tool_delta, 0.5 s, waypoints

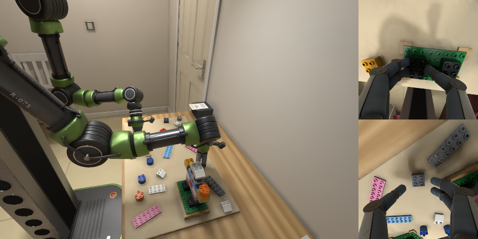R 114 535 491, 0 100 0, -15 0 -99, 50, tips 0 -34 146, 12 33 147, -12 33 147. L -183 562 651, -1 100 6, 28 6 -96, 25, tips 0 19 143, 12 -23 146, -12 -23 146. Base. Camera 601, 3 55 84, 100 -5 0

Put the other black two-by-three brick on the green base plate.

R501500532500500500482t500510500i500491500m500491500 L501498481500500501508t500504501i500496500m500496500 B500500500
